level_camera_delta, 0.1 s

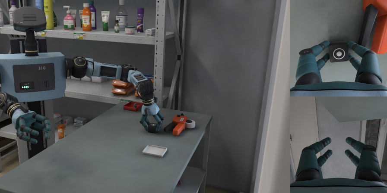R -352 442 989, 76 34 -56, 59 0 80, 33, tips 18 -25 131, 19 25 131, -19 25 131, -19 -25 131. L 57 589 1444, 21 97 14, 90 -14 -41, 40, tips 19 27 131, 19 -29 131, -19 -29 131, -19 27 131. Base. Camera 1436, 1 29 96, 100 -2 0

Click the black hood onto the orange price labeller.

R500500500500500500501t500499500i500500500m500500500r500500500 L500500500500500500484t500470486i500547474m500546475r500456475 B500500500
